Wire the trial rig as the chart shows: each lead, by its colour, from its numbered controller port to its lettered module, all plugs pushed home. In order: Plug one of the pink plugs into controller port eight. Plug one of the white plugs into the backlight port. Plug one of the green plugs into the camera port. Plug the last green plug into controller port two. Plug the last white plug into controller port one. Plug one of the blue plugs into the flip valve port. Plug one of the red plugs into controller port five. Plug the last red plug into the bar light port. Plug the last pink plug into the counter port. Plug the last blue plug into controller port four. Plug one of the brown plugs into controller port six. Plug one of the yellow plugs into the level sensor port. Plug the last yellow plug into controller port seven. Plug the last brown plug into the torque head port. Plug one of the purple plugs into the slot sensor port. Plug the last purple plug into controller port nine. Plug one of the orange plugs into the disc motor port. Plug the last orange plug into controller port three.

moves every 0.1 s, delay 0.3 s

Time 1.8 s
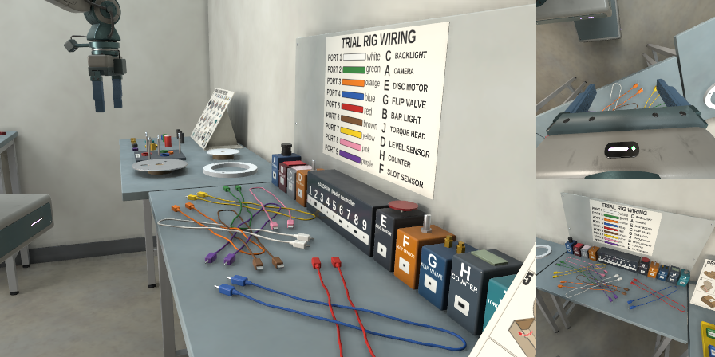C513 R402524541500600500503500600110e337441486

hold
B500500495
B500500481
B500500462
R501500499 B500500445
B500500436
B500500433
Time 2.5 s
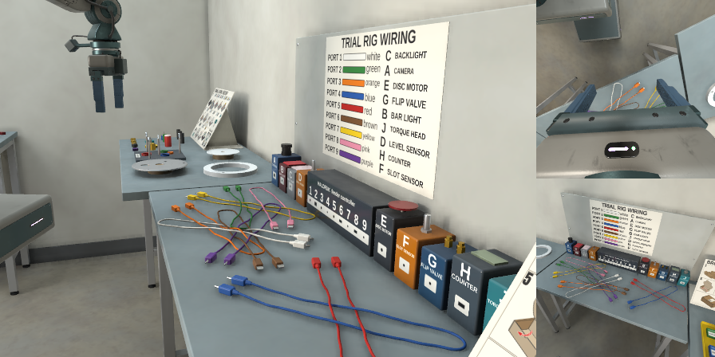C513 R404524539500600500506500600110e338441486

R500500499 B500500437
B500500446
B500500462
B501500481
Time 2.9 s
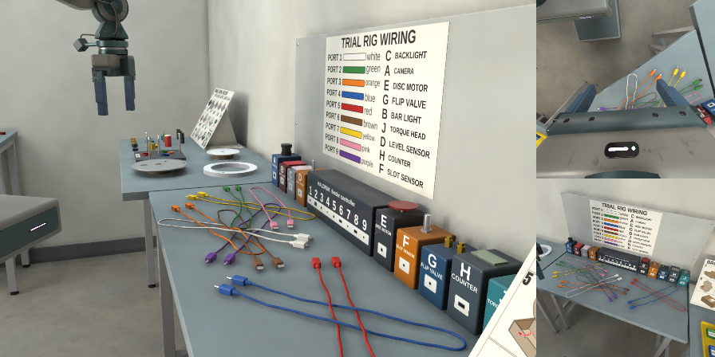C513 R413524522500600500524500597110e338441482

R499500501 B505500496
R499500502 B515500501
B529500501
B543500500
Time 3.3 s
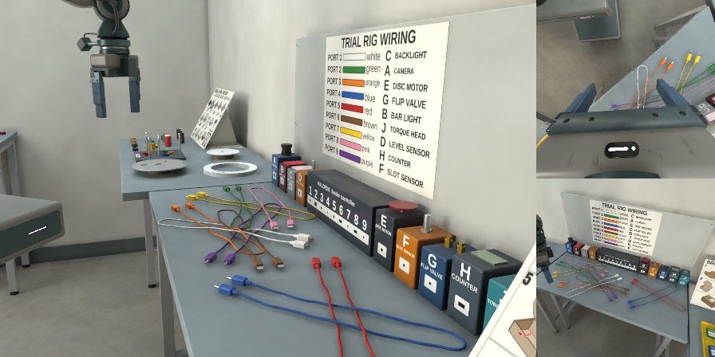C513 R417524512500600500534500594110e338441480

B553500500
B560500499
B564500499
R501500499 B564500499
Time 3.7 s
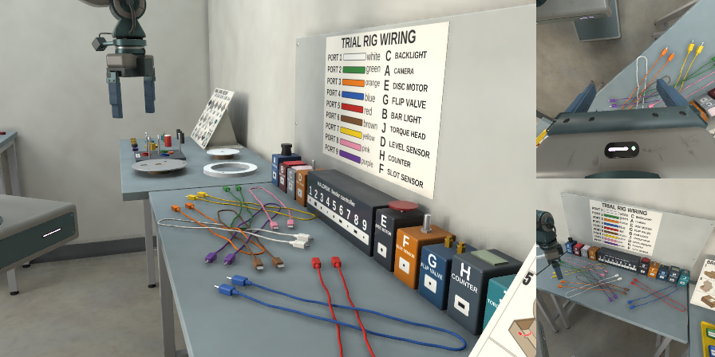C513 R429524509500600500534500594110e348441476

B561500499
B554500499
B544500499
B532500500
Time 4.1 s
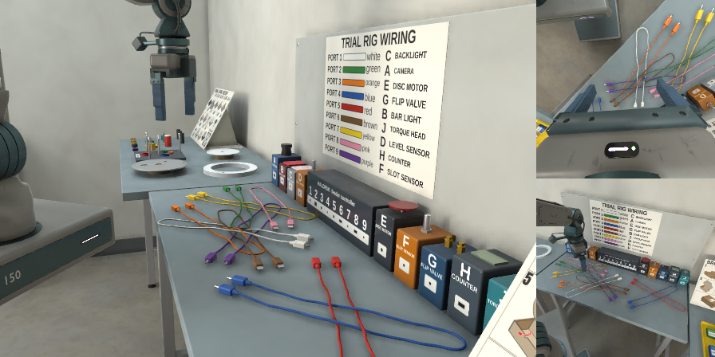C513 R455524499500600500534500594110e373441468

R498499501 B519500500
hold
hold
hold
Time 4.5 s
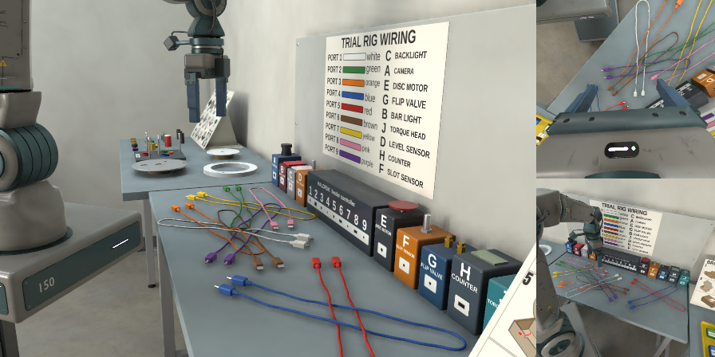C513 R471524493500600500534500594110e391441461

hold
hold
R500502500
R500508500e500508500
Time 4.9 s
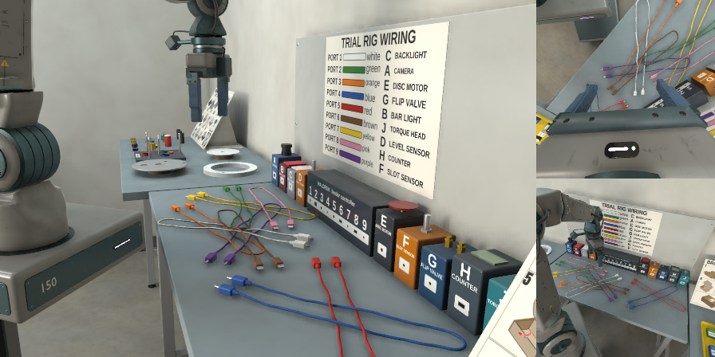C513 R471524493500600500534500594110e393441460

R500517500e500517500
R500523500e500522500
R500524500e501522500
R500522499e500522500
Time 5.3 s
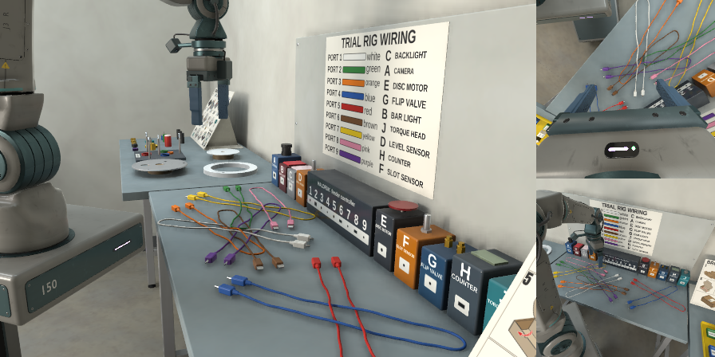C513 R471527493500600500534500594110e393442460

R500516500e498520500
hold
hold
hold
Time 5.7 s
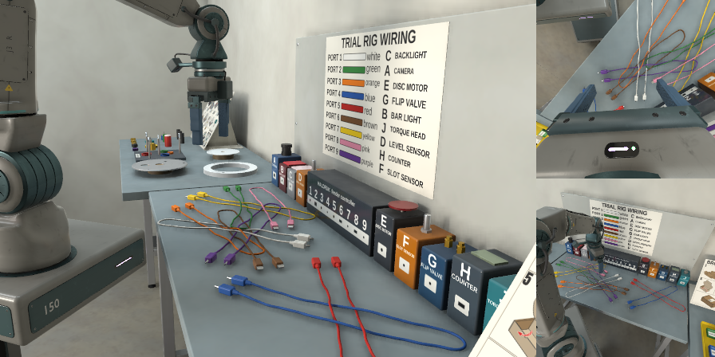C513 R471536493500600500534500594110e393451460

hold
hold
R501502500499498498460
R502505501499495496460
R503510504498490493460
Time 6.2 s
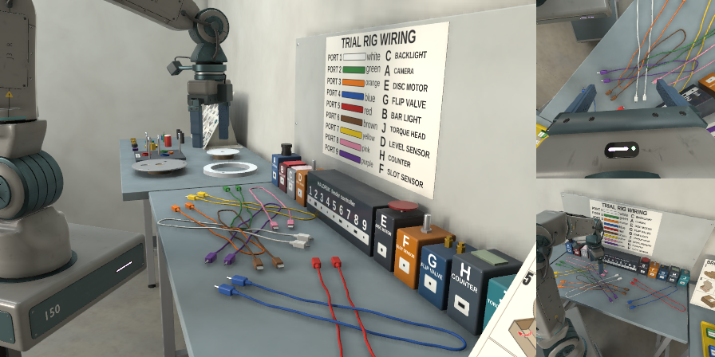C513 R471537493500600500534500594110e393454460

R505514506498486489460
R507518508498481485460
R508521509498478483500
R509522510499477481500
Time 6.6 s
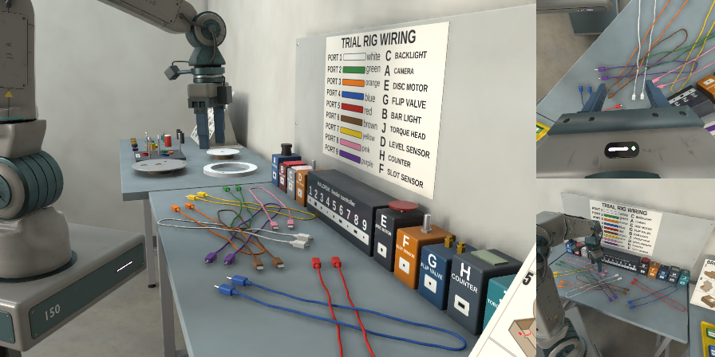C513 R472539494506600498527500596070e391454461

R509521511501477481500
R507518511502479483500
R505515509503483486500
R504510506502488490500
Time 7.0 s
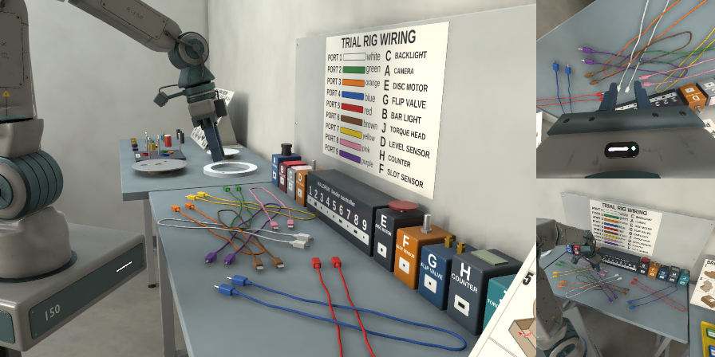C513 R475548498529596501497500600030e386454462

R502506504502493494500
hold
R500501500500499499500
hold
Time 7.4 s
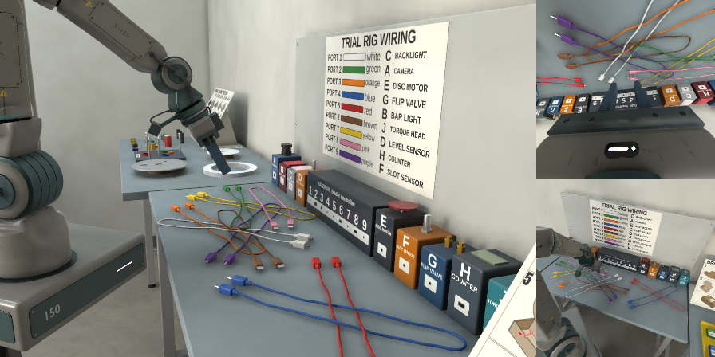C513 R478554502546588513472500596030e384454462

R500500500500500500500
hold
hold
hold
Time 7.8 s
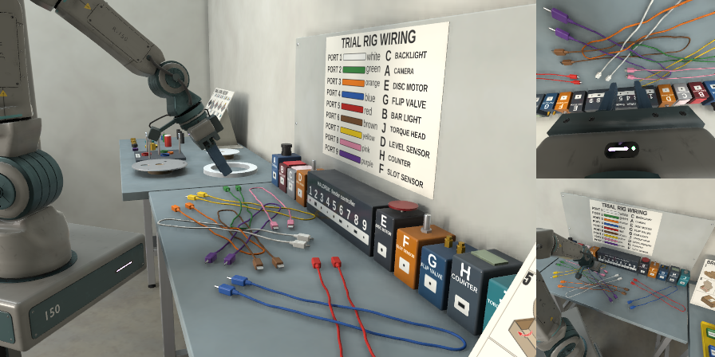C513 R478555502548587515469500595030e384454462

R502501501500503500500
R505503502501506501500
R509506504501512501500
R512508506501517501500
R515508508502521500500
R516508508503523499500
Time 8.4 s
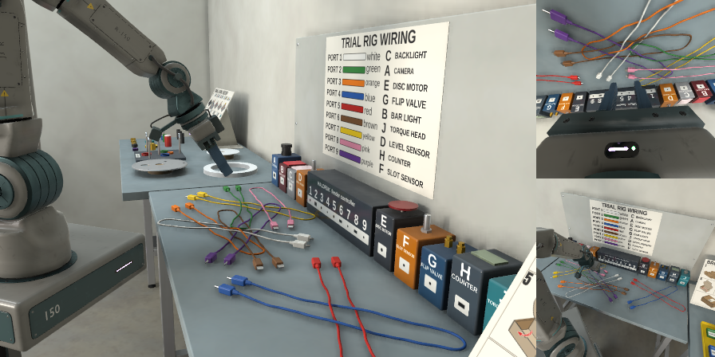C513 R479555503548587514473500596030e386454462

R518509509503524499500e544507497
R519510510502527499500
R520512512502530499500
R521512511503532499500
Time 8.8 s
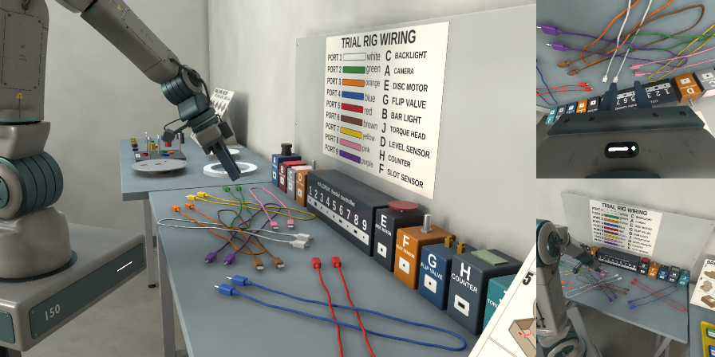C513 R485559506550587502501497600030e401455460

R520512511503532499500
R520512511502531498500
R520512511502531498500
R519512511502531498500
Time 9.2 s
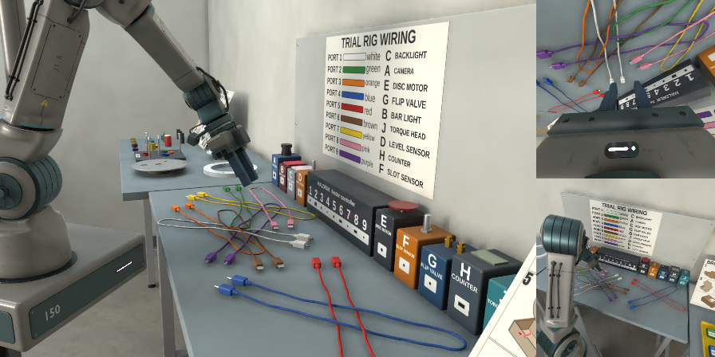C513 R493564510548587485541493591030e421461463

R519512512502531498500
R519513513502530497500
R519513512501530497500e529531524
R518512512501530497500e528532523
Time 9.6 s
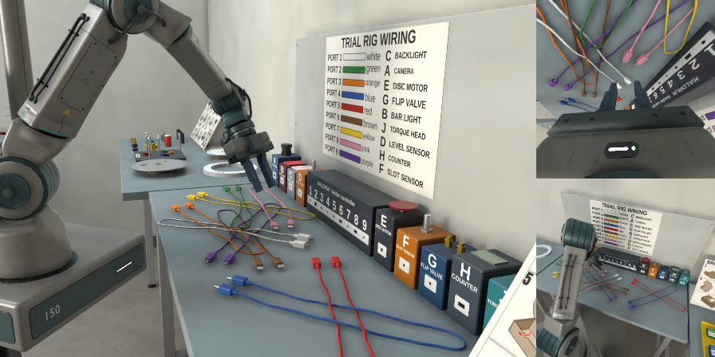C513 R502569515538586467577490563030e437470473

R517512511501527498500
R514513509500522498500
R509514507500517498500
R505513505500510499500
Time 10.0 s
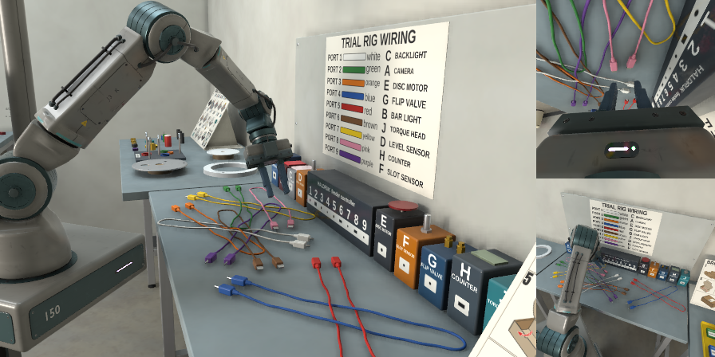C513 R509574520524586455596486523030e450483483

R503511502500505499500
R501508500
R500505500
hold
